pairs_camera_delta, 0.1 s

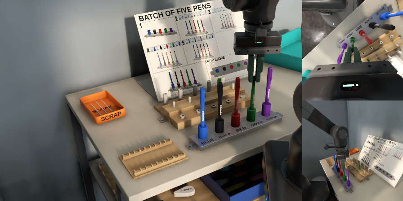R 278 -63 928, 7 88 47, -99 1 13, 7. Camera 550, -7 -88 -47

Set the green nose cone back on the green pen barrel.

position x=+0 y=+0 z=+0 rotation rx=+1.8 ry=+22.4 rz=+12.0 grip=-1
